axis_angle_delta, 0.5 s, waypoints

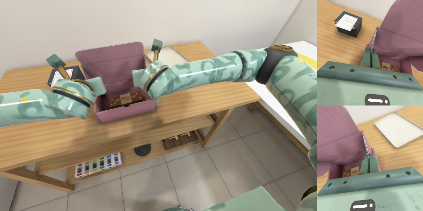R 592 -101 154, 85 -5 -53, -8 -100 -4, 3. L 593 105 155, 86 6 -51, 9 -100 4, 3. Base. Camera 193 -22 465, 60 -19 -78, -30 -96 0

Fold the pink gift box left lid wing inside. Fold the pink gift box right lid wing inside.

right position: -2.0 0.0 -2.6; rotation: 0.05 -1.00 0.00 16.7; gripper: 0.4
left position: -1.9 0.0 -3.0; rotation: 0.03 -1.00 0.01 15.7; gripper: 0.4
base: 0.0 0.0 0.0
